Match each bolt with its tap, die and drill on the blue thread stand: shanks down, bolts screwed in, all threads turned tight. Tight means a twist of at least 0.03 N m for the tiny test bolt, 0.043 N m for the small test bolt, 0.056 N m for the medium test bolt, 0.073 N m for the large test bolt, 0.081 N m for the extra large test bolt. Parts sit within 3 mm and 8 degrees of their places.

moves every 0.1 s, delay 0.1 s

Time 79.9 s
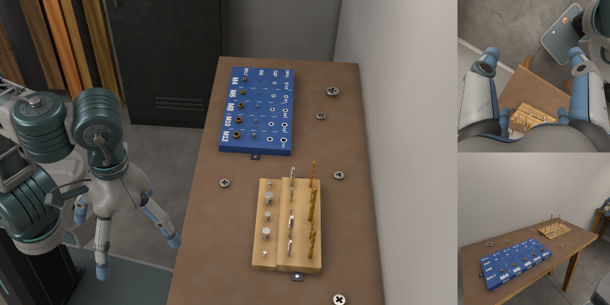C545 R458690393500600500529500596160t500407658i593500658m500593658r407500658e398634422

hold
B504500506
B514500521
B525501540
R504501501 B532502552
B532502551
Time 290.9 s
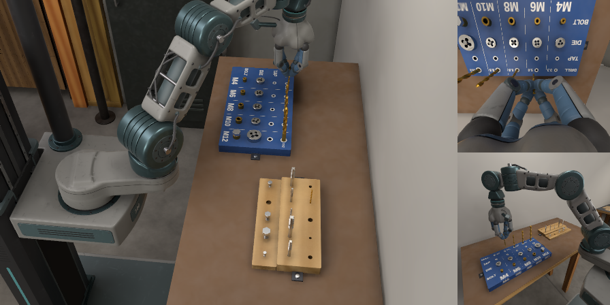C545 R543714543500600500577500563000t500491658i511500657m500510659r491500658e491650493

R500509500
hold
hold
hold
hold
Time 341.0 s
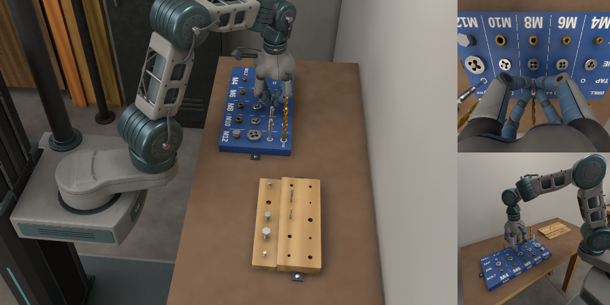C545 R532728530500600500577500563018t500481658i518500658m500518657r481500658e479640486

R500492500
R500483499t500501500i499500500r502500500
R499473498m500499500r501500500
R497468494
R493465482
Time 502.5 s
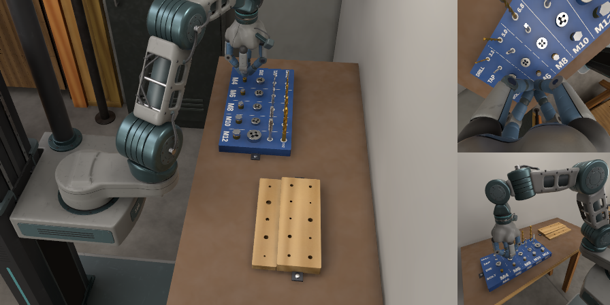C545 R513720553499600500401499513003t500489657i511500657m500511657r489500657e477644489

R498515525500491500500
R500514510500496500500
R500509501
hold
hold
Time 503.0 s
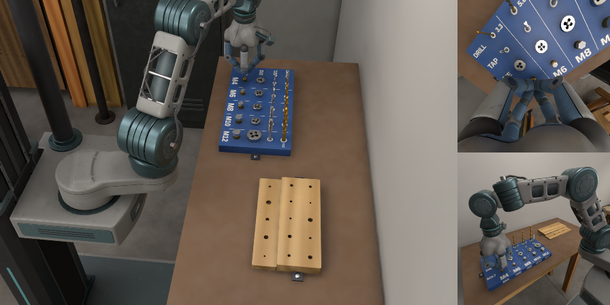C545 R513726562500600500400500502003t500489657i511500657m500511657r489500657e479649500

hold
Rt500507497m500487493
hold
hold
R501501500
R501502500
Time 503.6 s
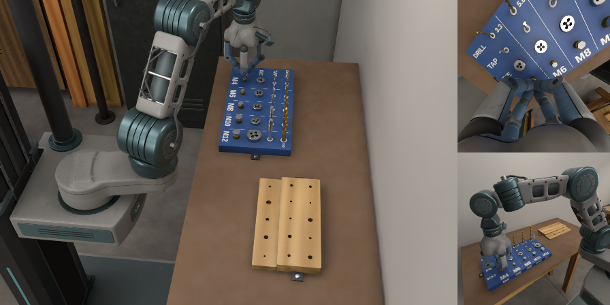C545 R513726562500600500400500502003t500489657i511500657m500511657r489500657e479649500

R501504500500499500500
R501505500500498500500
R501505500500496500500
R500505500500494500500
R500505500500493500500
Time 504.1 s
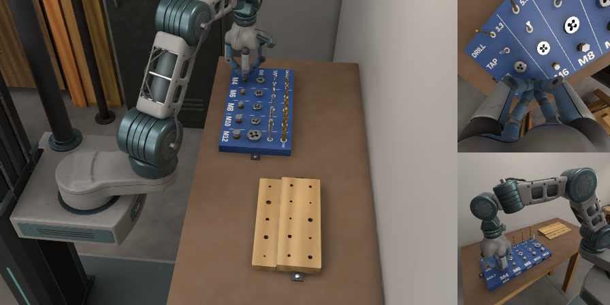C545 R513728562500600500400500498003t500489657i511500657m500511657r489500657e479649500

R500505500500493500500
R500505500500494500500
R500505500500494500500
R500505500500493500500
R500506499500493500500
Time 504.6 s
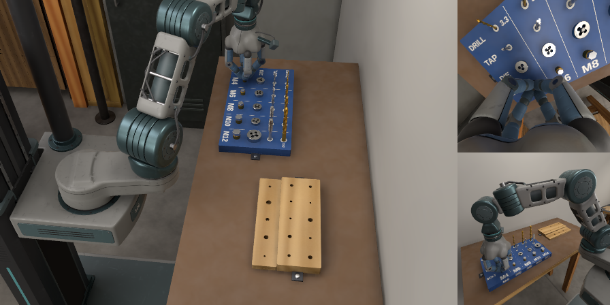C545 R513731562500600499401500486003t500489657i511500657m500511657r489500657e480650501

R500506499501494500500
R500505500500494500500
R500500500500500500500
hold
hold
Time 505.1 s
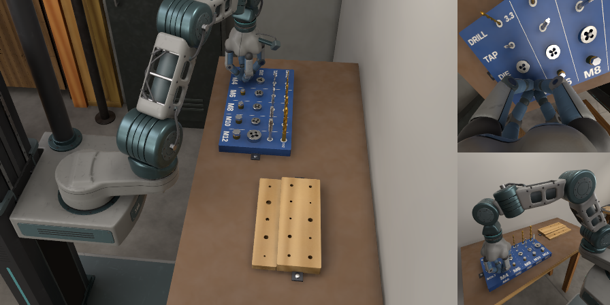C545 R513732562500600500402500479003t500489657i511500657m500511657r489500657e480650501

hold
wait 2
R500501500
R500502500500504500500t500509495i487500493m500485491r513500493
R500502500500522500500i486500493m500484491r514500493
R500502500500542500500t500510495
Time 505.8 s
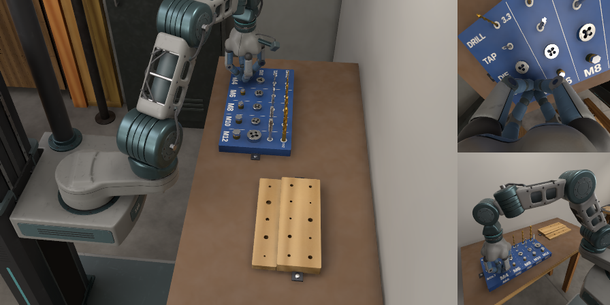C545 R513733562500600500401500485002t500489657i511500657m500511657r489500657e480650501

R500502500500553500500i486500492r514500492
R500502500500555500500
R500502500500555500500
R500502500499556500500
R500502500499556500500
